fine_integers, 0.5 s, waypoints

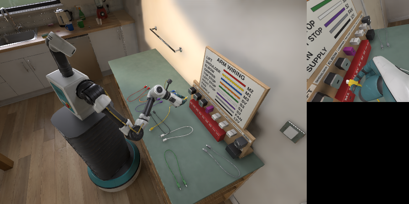R 478 -517 196, 83 -17 -52, -32 -93 -20, 1, tips 17 35 124, 16 56 126, 6 45 62, -11 43 56, -22 42 51. Base. Camera -275 -898 1039, 51 47 -72, 62 -78 -6
47837,-51739,19604,-26608,5963,-15223,58,1668,3487,12404,1639,5617,12588,647,4473,6232,-1051,4316,5571,-2212,4163,5065,0,0,0

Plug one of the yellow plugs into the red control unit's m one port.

49120,-50623,12143,-22436,6175,-10761,0,1910,6384,11105,2234,2606,10978,643,4475,6284,-981,4182,5627,-2142,4081,5117,-22,-28,3
